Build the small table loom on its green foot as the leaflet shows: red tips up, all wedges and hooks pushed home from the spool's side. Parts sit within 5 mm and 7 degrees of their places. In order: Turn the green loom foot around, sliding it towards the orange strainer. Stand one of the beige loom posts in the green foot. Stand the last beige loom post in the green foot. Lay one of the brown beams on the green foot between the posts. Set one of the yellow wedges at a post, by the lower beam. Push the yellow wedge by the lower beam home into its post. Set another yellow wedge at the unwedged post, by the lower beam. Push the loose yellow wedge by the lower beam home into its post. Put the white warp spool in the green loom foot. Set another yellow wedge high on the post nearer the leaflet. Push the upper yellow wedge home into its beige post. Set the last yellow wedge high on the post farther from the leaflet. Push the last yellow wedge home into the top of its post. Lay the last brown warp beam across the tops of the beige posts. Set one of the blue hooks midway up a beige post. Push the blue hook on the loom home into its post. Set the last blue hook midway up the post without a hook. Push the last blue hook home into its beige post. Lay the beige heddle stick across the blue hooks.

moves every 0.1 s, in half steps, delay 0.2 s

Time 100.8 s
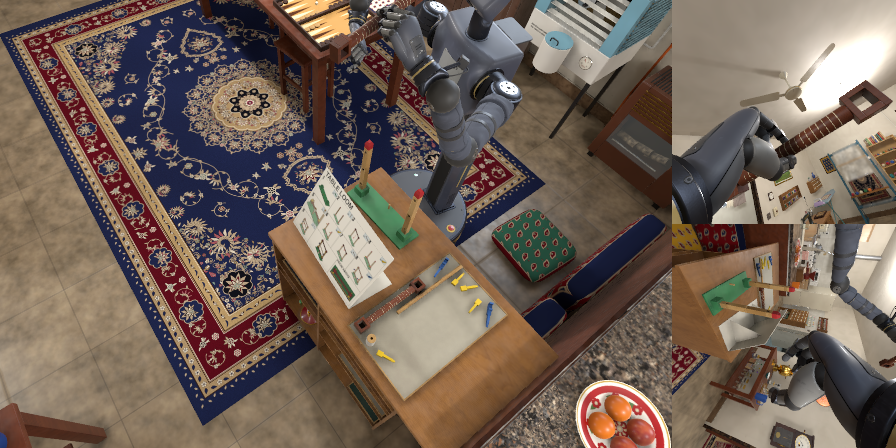C560 R522766574436557448563500422031t515516624i515578625m506543574r490540566l479539560e564748690 L536651473435523572520597487009t516471624i516438625m506455563r490457556l478458551e603735449

L496574559485500467500
L499576555484498465500
L500580548484496465500
L504582542487494466500
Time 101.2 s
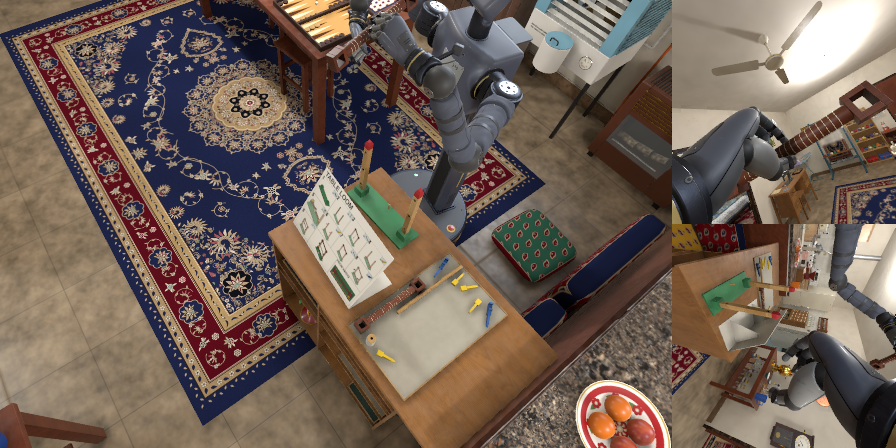C560 R523766574436557448563500422031t515516624i515578625m506543574r490540566l479539560e564747690 L535667487444547569543587475009t516471624i516438625m506455563r490457556l478458551e606737446

L507586536489490466500t500475491
L509586529490488467500
L511586524492486467500e533496485
L513586518492486467500
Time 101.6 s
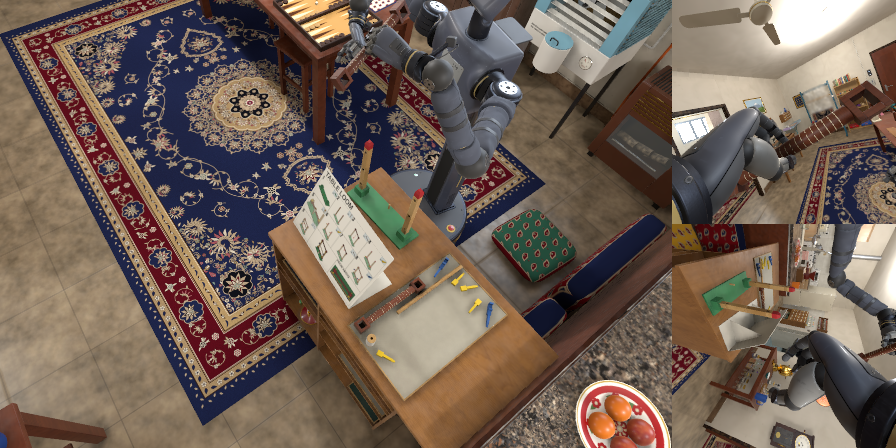C560 R522766574436557448563500422031t515516624i515578625m506543574r490540566l479539560e564747690 L536687495455566560565570471009t515471624i516438625m506455563r490457556l478458551e612740442

L517584512492484468500
L518586510492480468500t505475491
L520586504495478469500
L522584501496478471500
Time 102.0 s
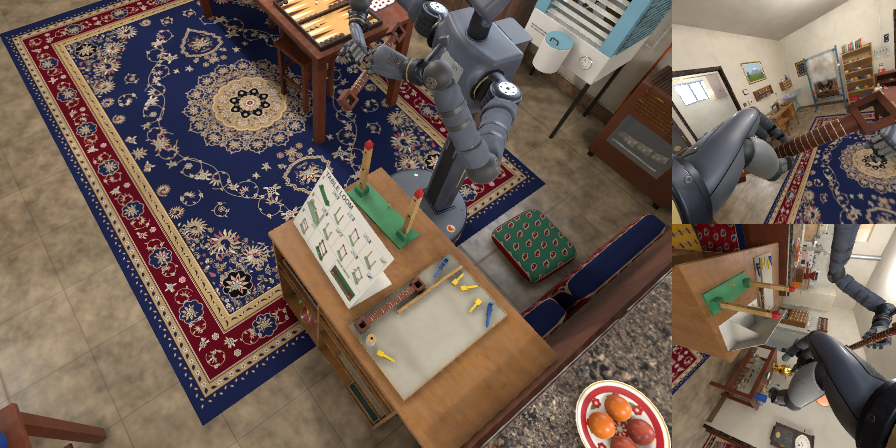C560 R522766574436557448563500422031t515516624i515578625m506543574r490540566l479539560e564748690 L539706499467579551584550477009t512471624i516438625m506455563r490457556l478458551e619741439

L524582496496478471500
L525580493496476471500
L528578490497474473500
L529576487499474474500e533498492
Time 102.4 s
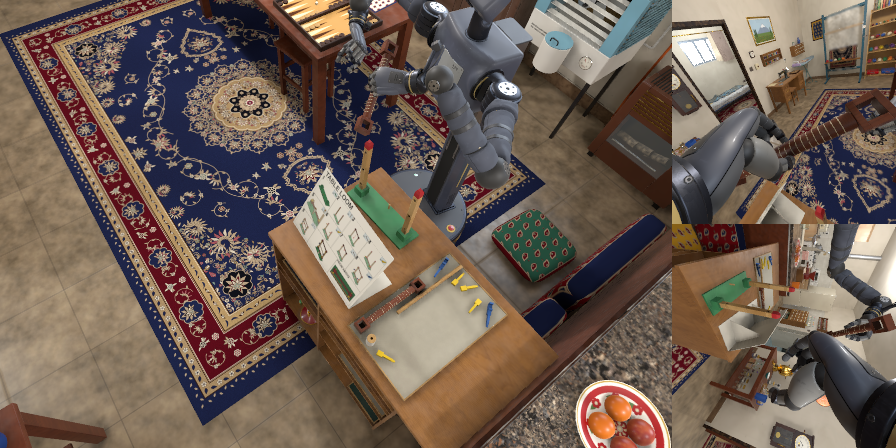C560 R523766574436557448563500422031t515516624i515578625m506543574r490540566l479539560e563748690 L545725498477587544595529491009t513471624i516438625m506455563r490457556l478458551e626743436

L530574484500474476500
L533574481498472477500
L532572479498472477500
L531570477498470477500t506475490
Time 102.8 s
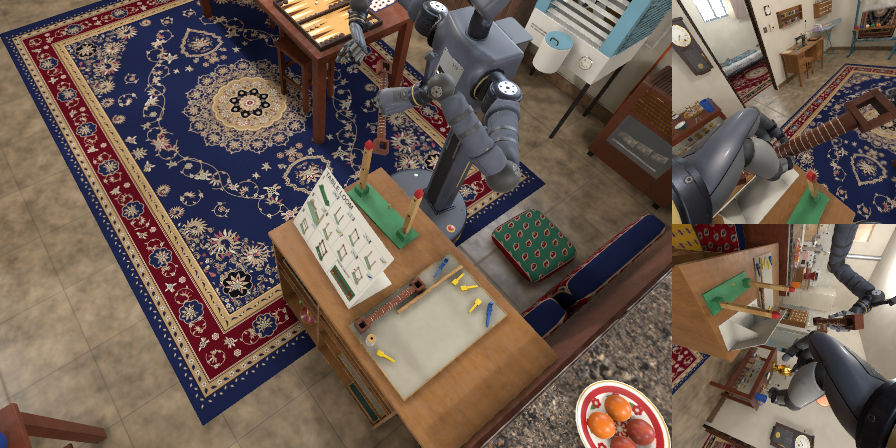C560 R523766574436557448563500422031t515516624i515578625m506543574r490540566l479539560e564747690 L551742495486591539599510512009t513471624i516438625m506455563r490457556l478458551e634744434

L533568476498470477500
L537566475499470478500
L538566472500470480500
L537564470498468481500
